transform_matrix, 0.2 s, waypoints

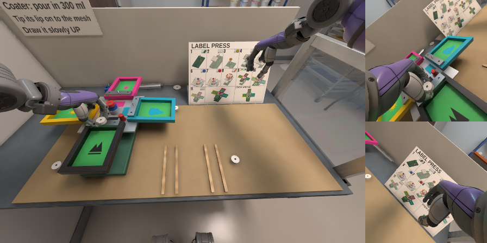R 618 -304 229, 0 0 -100, 97 25 0, 39, tips 15 20 124, 24 73 125, 6 74 125, -10 40 66. L 459 265 152, -1 0 -100, -95 30 1, 21, tips 18 -29 124, 23 -66 125, 6 -64 125, -10 -41 62. Base. Head -2 50. Camera 177 -3 462, 65 -3 -76, -4 -100 0
right matrix: -0.253 0.967 0.000 0.618 0.967 0.253 0.002 -0.304 0.002 0.000 -1.000 0.229; gripper: 0.039; thumb: 0.015 0.020 0.124; index: 0.024 0.073 0.125; middle: 0.006 0.074 0.125; ring: -0.010 0.040 0.066
left matrix: -0.301 -0.954 -0.006 0.459 -0.954 0.301 0.001 0.265 0.000 0.006 -1.000 0.152; gripper: 0.021; thumb: 0.018 -0.029 0.124; index: 0.023 -0.066 0.125; middle: 0.006 -0.064 0.125; ring: -0.010 -0.041 0.062
base: 0.000 0.000 0.000
head: -0.044 0.868

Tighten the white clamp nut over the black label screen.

right matrix: -0.253 0.967 -0.001 0.618 0.967 0.253 0.001 -0.304 0.002 0.000 -1.000 0.229; thumb: 0.015 0.019 0.124
left matrix: -0.631 -0.775 -0.001 0.460 -0.775 0.631 0.003 0.265 -0.002 0.002 -1.000 0.152; gripper: 0.006; thumb: 0.016 -0.053 0.115; index: 0.022 -0.054 0.121; middle: 0.006 -0.054 0.121; ring: -0.010 -0.041 0.059
head: -0.045 0.868
